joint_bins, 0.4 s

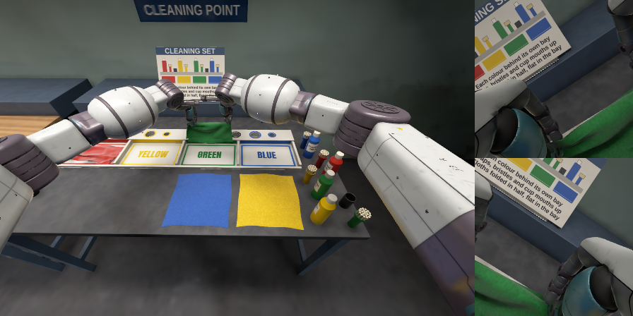R joints 104 15 -87 69 46 -65 63, 942 52 150, 5 0 -100, 100 -1 5, 0, tips 20 55 150, 30 66 153, 6 69 153. L joints 95 39 -75 76 50 -58 43, 945 233 129, 5 0 -100, -100 1 -5, 0, tips 23 -53 150, 30 -72 154, 6 -74 153. Torso joints 472. Base. Head 0 46. Camera 201 0 634, 70 0 -72, 0 -100 0

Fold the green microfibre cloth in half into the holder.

127 129 128 130 126 128 130 0 128 128 128 128 128 128 128 128 128 127 129 128 130 126 129 130 0 128 128 128 128 128 128 128 128 128 128 128 128 128 128 128
